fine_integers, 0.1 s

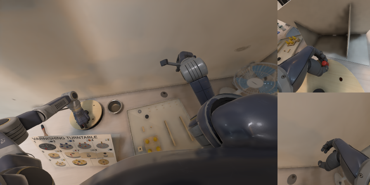R 432 -366 422, 35 -24 -91, 74 -52 42, 36, tips 15 21 124, 23 72 125, 7 72 125, -10 40 66, -22 39 59. L 385 321 78, -10 22 -97, 91 42 0, 12, tips 15 -32 124, 24 -58 125, 6 -60 125, -10 -43 56, -22 -42 51. Base. Head -17 57. Camera 100 -21 787, 52 -16 -84, -30 -95 0
43239,-36588,42212,24279,12698,2790,3568,1506,2140,12412,2340,7186,12530,651,7232,12527,-987,4018,6576,-2155,3896,5924,38469,32077,7832,-15761,-24680,-1943,1187,1539,-3208,12360,2361,-5766,12530,616,-6023,12463,-1001,-4315,5590,-2165,-4168,5122,0,0,0,-3046,9958

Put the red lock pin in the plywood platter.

43256,-36556,42220,24286,12700,2792,3568,1470,2085,12418,2338,7190,12528,727,7227,12517,-993,4030,6508,-2133,3892,5924,38472,32094,7705,-15760,-24683,-1941,0,1538,-3303,12309,2363,-5715,12480,617,-5972,12412,-1014,-4345,5568,-2114,-4119,5156,-1,0,0,-3038,9954
